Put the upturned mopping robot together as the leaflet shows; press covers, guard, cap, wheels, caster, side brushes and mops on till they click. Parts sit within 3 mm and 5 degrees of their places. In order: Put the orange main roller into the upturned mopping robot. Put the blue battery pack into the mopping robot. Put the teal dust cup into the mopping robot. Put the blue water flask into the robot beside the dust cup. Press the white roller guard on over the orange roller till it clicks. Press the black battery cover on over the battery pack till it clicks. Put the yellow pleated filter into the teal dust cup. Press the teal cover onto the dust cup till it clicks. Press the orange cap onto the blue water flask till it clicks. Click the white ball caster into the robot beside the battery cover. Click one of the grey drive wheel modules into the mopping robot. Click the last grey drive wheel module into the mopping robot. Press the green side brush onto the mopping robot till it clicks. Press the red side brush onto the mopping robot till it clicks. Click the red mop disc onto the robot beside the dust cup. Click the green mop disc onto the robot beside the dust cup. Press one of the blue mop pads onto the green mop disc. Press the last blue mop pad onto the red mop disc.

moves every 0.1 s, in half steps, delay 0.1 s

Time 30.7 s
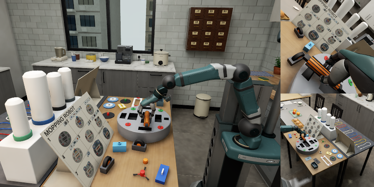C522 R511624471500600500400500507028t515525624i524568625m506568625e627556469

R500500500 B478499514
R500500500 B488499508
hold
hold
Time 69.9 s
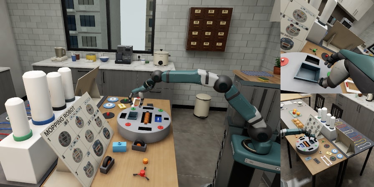C522 R495621508488599491412494548046t515517625i524578626m506578625e611573474

R505500507498504501500i500501500
hold
hold
hold
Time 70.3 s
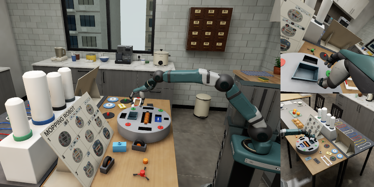C522 R496621510487599490414494551048t515515624i524578625m506579625e613572474

B504500499
B511500498
B521500497
B529500496
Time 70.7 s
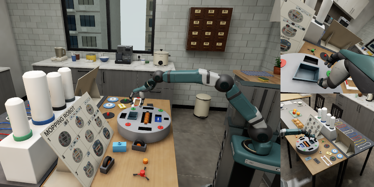C522 R495621509487599490414494551049t515515625i524579625m506579625e612572472

B537500494
B543500492
B551500491
R499500498 B557499490
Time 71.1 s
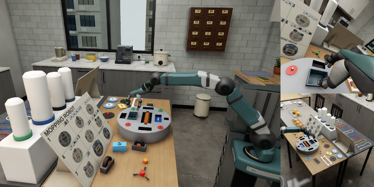C522 R490621496486599490415494552049t515515625i524579625m506579625e607572460

B562499489
B566499489
B570499490
B572499489
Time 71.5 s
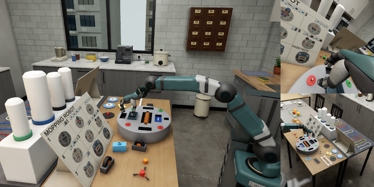C522 R483621480486599490417494555049t515515625i524579625m506579625e598572438

B574499488
B574499488
B574499488
B572499489
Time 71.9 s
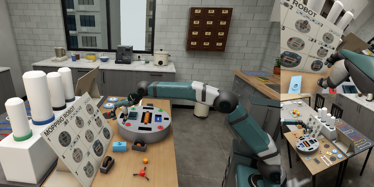C522 R471621455486599491419494558049t515515625i524579625m506579625e586572412

B569499488
B565499489
B561500490
B556500492
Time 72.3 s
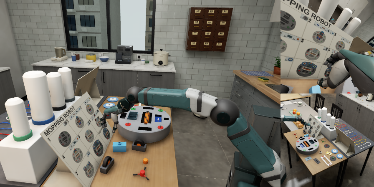C522 R461621435485599491421494561049t515515625i524579625m506579625e574572388

B550500491
B543500491
B535500494
B527500495
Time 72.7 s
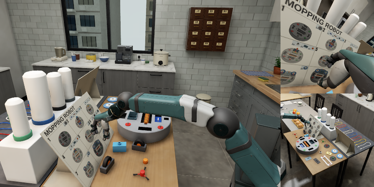C522 R453621421485599492422494562049t515515625i524579625m506579625e565572371

B518500496
B510500498
hold
hold
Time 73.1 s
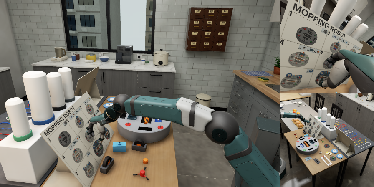C522 R451621417485599492423494563049t515515625i524579625m506579625e561572364

hold
hold
hold
R507500507497506506500
R515500516494514508500
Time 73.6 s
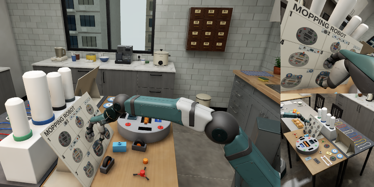C522 R451621417485599492423494563049t515515625i524579625m506579625e561572363

R525500526491522514500
R529502530488528517500
R533502535487530521500
R535502533487530521500
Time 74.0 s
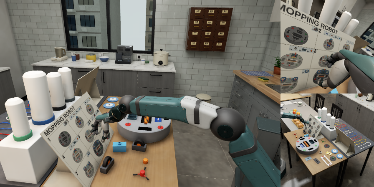C522 R454622421475596489433491574049t515515625i524579625m506579625e566568363

R536504535487530521500
R536506535485530522500
R537508533487528524500
R537510533487528524500
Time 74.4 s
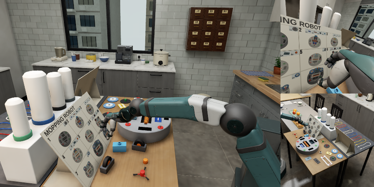C522 R461622428457589487453490587049t515515625i524579625m506579625e572564363

R537512533487528524500
R539518532487528524500
R537520531487526524500
R539526529487526524500
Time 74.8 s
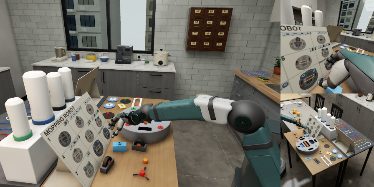C522 R468624435440579489473493596049t515515625i524579625m506579625e577561362

R535540528487524524500
R532550525488522522500
R522552518493514515500
R511546509
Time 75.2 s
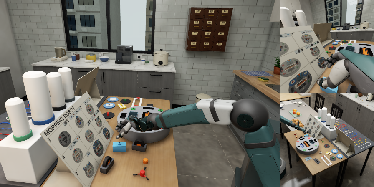C522 R474631440426567494491499600049t515515625i524579625m506579625e579561364

R504528504
R501510501500500500500
hold
hold
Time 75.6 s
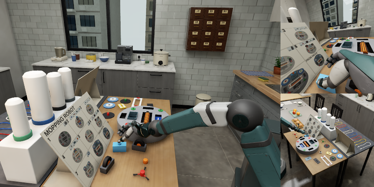C522 R475638441424564495493500600049t515515625i524579625m506579625e578562366

hold
R501512499500500503500
R503526497500502503500
R503534497
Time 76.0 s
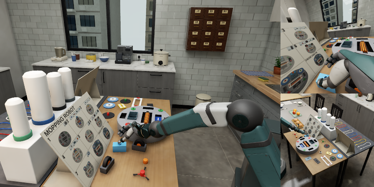C522 R476638441423564495494500600049t515515625i524579625m506579625e577562366

R501532499
R500532500
R500532500
R500528500
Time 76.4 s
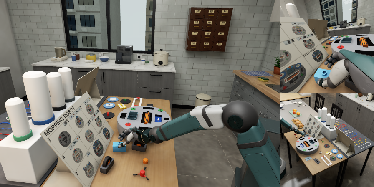C522 R476646441423563495494500600049t515515625i524579625m506579625e575564368

R500520500
R500510500
hold
hold
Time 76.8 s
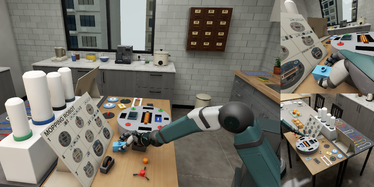C522 R476650441423563495494500600049t515515625i524579625m506579625e574566369

Rt500505500i500495500m500495500
hold
Rt500505500i500495500
Ri500499500m500499500
Rt500508498i500496499m500497499
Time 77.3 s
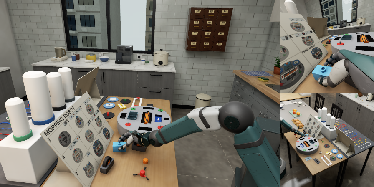C522 R476650441423563495494500600039t516520625i524573625m506574625e574566369

Rt500503500i500498500m500499500
R500498500500498497500t500499500i500500501
R499498501500496489500i500501501m500500501
R499498501502490482500i500501500
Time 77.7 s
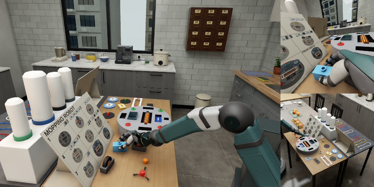C522 R476650441424565495493500600036t515522624i524573626m506573625e574566369

R496496501502486473500
R496494501504482469500
R496494501505480468500
R496496501506478469500
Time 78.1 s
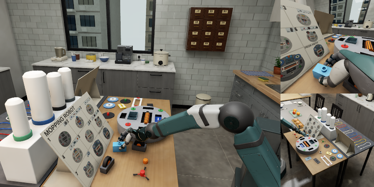C522 R476649441436576490485500599037t515521624i524573626m506573625e573566369

R494496500508476470500
R494496500509476472500
R494496500508474473500
R494496500509474475500
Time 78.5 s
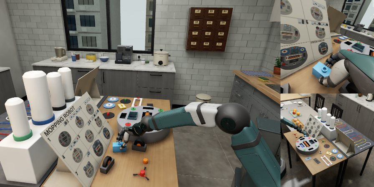C522 R476649441459590486466500594037t515521624i524573626m506573625e572567370

R494496500511472476500
R494496500512472478500
R496496498513470479500
R496496498515470481500
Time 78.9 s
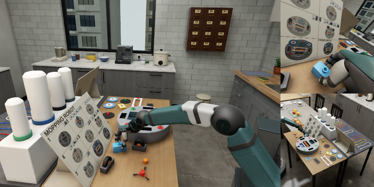C522 R475649441478597487448500586037t515521624i524573626m506573625e569570372

R496496498515470481500
R494498497513470482500
R494498497515472483500
R497498497513474488500
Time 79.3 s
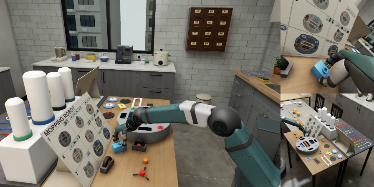C522 R475648441493600494431500572037t515521624i524573626m506573625e567571373

R499498496510480490500
R499500499507486493500
hold
R500500500
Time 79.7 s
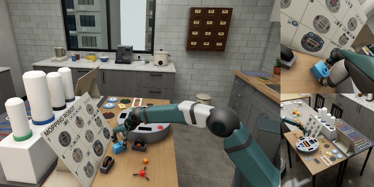C522 R475648441500600500422500563037t515521624i524573626m506573625e566572373

hold
Rt500505500i500494500m500495500
hold
Rt499500500i500499500m500495500
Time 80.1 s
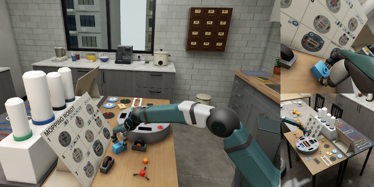C522 R475648441500600500422500562036t515521624i524573626m506572625e566572373

Rt500499500m500495500
Rt500504499i499496499m500498499
Rt501512498i499492499m500497499
Rt502518496i499490498m500495497
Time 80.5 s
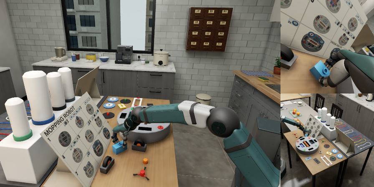C522 R475648441500600500422500562033t515521624i524570626m506567626e566572372

Rt502519496i499490498m500493497
Rm500492497
hold
hold
R500472500
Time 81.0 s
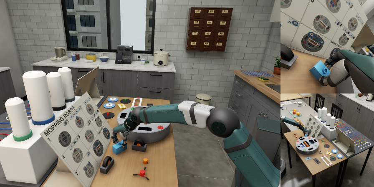C522 R475648441500600500422500562030t515523624i524569626m507567625e566572372

R499442499
R493410496
R485396493500498500500
R466394485500494500500
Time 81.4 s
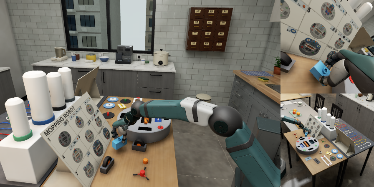C522 R474638441500600500422500562030t515523624i524569626m507567625e568571371

R453406476500492500500
R443438469500490500500
R444470470500492500500
R465492481500494500500
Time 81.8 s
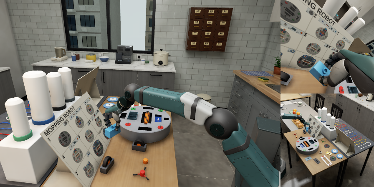C522 R467620437500600500419500559030t515523624i524568626m507567625e563574371

R486498491
hold
R499500499
hold
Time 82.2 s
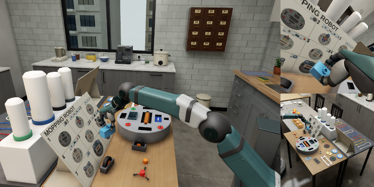C522 R461618434500600500417500556030t515523624i524568626m507567625e560577371

hold
hold
B499500501
B494500503
B487500507
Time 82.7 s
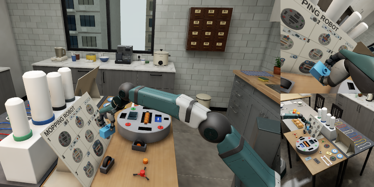C522 R461618434500600500417500556030t515523624i524568626m507567625e560577371

B480500510
B473500514
B466499517
B459499521
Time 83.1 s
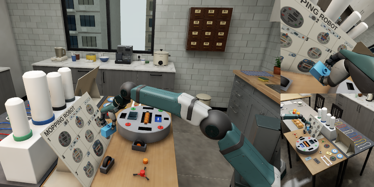C522 R462618437500600500416500554030t515523624i524568626m507567625e563577377

R500500500 B454499523
B449499525
B443499528
B438498530
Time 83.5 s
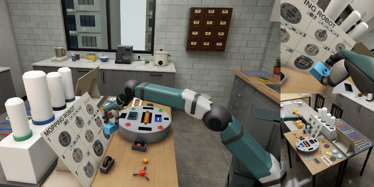C522 R465618443500600500412500548030t515523624i524568626m507567625e569577389

B435498533
B432498533
B429498534
R500498500 B426497536
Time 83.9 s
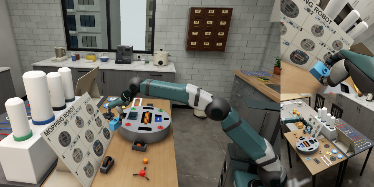C522 R469618452500600500408500540030t515523624i524568626m507567625e578577409

B425497537
B424497536
B424497536
B425497536
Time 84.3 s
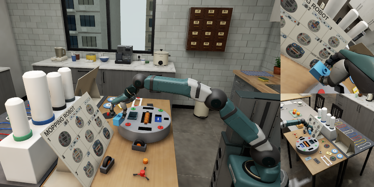C522 R472618463500600500404500530030t515523624i524568626m507567625e585577432

B427497535
B428498535
B430498533
B433498533
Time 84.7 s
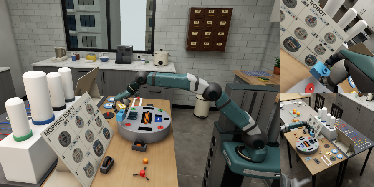C522 R474618475500600500402500519030t515523624i524568626m507567625e589577456

B437498532
B443498528
Rt503518496m499493498 B447498525
R500500500 B452499522
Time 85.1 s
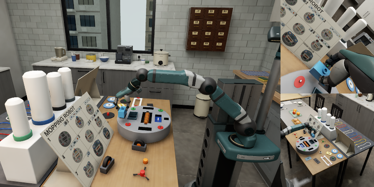C522 R475618485500600500401500510030t515523624i524568626m507567625e591577477

B458499519
B465499517
R502500498 B471499515
B478499510
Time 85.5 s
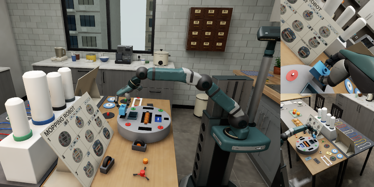C522 R475618492500600500400500504030t516523624i524569626m506568625e592577491

B484499507
B491499504
hold
hold
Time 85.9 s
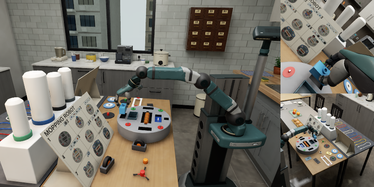C522 R475618496500600500400500502030t516523624i524569626m506568625e592577497

Rt501518496
hold
hold
R497508519500504500500 B500500500
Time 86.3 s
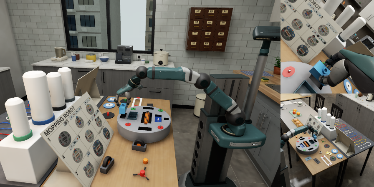C522 R475618496500600500400500502030t516523625i524569626m506568625e591577497

R496518535500506500500
R496530533500506500500
R499534516
R501528504
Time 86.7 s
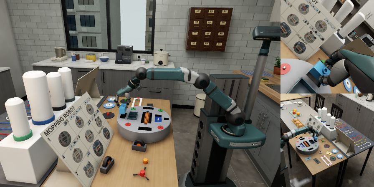C522 R474620500500600500400500505030t516524625i524569626m506568625e591577499

R500516502
R500508502
R500504500
hold
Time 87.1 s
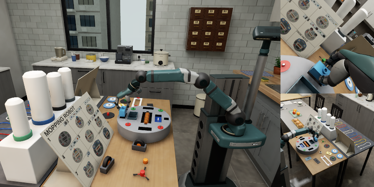C522 R474626502500600500400500505030t516524625i524569626m506568625e591577499

hold
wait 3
R500504500
R500508502502498500500
R500512502
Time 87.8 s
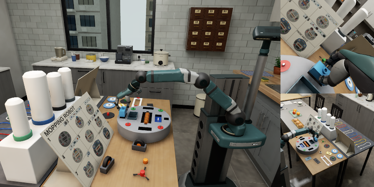C522 R474626501500600500400500505030t516524625i524569626m506568625e591577499

R500514500
R500514500t500518496
R500512500
hold
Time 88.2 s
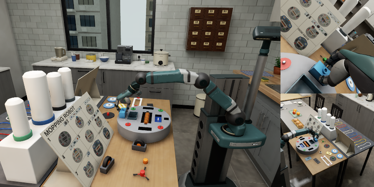C522 R474629502500600501400500504030t515524625i524569626m506568625e591577499

hold
hold
hold
R500512500
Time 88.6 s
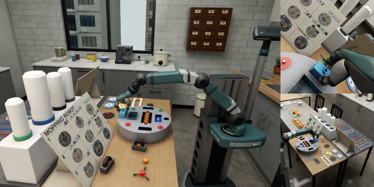C522 R474630502500600501400500504030t515524625i524569626m506568625e591577499

R502524500
R500526500
R500520500t501513497i500493498m500494498
R500512500t500505499i500498499m500498499
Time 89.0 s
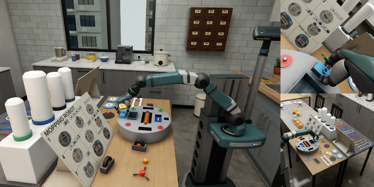C522 R474634502500600501400500504030t515524625i524569626m506568625e591577499

Rt500499500i500501500m500501500
Rt500497500i499503500m500503500
Rt500495500i500505500m500505500
Rt500494500i500507500m500507500
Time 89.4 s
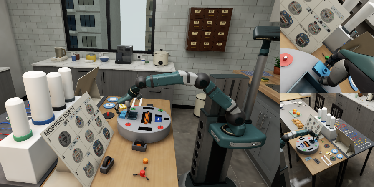C522 R474635502500600501400500504035t515521625i524571626m507570625e591577499

Rt500497500i500505500
Ri500502500m500503500
hold
Rt501498500
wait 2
R502480498t501486500i500510500m500511500
